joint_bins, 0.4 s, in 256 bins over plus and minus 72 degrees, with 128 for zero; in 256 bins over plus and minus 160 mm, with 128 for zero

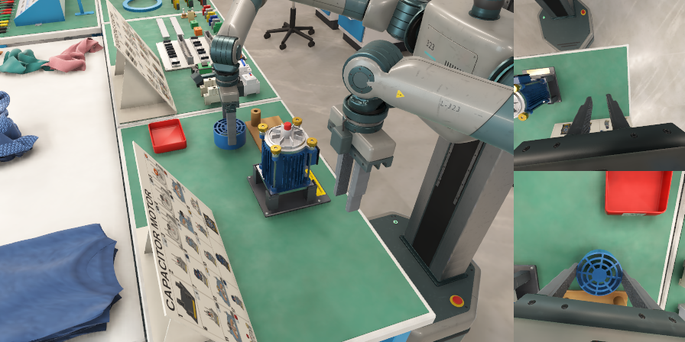R joints 104 41 -115 100 98 -73 63, 619 -253 867, 0 0 -100, -13 -99 0, 99. L joints 123 51 -107 110 112 -92 58, 539 292 1069, 1 0 -100, -3 100 0, 34. Torso joints 636. Base. Camera 878 769 1621, -24 -71 -66, -95 32 0

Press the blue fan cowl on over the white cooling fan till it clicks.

142 125 135 128 141 114 129 177 128 128 128 128 128 128 128 67 128 128 128 128
